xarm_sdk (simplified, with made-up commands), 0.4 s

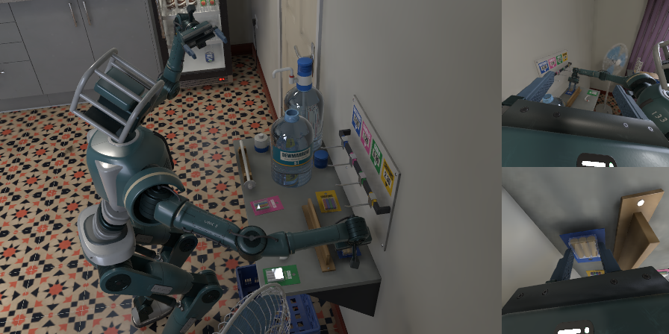R 580 -472 38, 22 41 -89, -95 29 -11, 46. L 397 154 520, 5 -100 -7, -98 -4 -22, 110. Base. Camera -92 -1290 1264, 30 70 -65, 90 -43 -5
right.set_servo_cartesian([580.3, -472.1, 38.0, -173.1, 26.8, -103.9])
right.set_gripper_position(356)
left.set_servo_cartesian([397.1, 154.1, 519.7, -107.9, -76.9, -159.6])
left.set_gripper_position(850)
base.move(0.0, 0.0, 0.0)

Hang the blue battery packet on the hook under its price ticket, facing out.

right.set_servo_cartesian([579.7, -461.4, 77.2, -163.8, 34.5, -104.4])
right.set_gripper_position(344)
left.set_servo_cartesian([396.8, 154.6, 519.7, -107.7, -76.9, -159.7])
base.move(-0.1, 0.0, 0.0)
